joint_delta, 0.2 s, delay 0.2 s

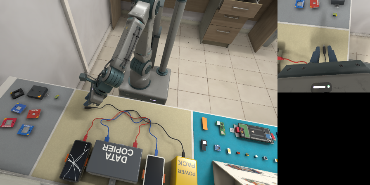R joints 27 -3 16 122 -43 52 89, 433 -190 72, 16 -59 -79, -97 -26 0, 24. Torso joints 292. Base. Camera 753 96 700, -56 -7 -82, -22 97 6

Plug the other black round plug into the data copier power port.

R500533499537453455570500 B500500500
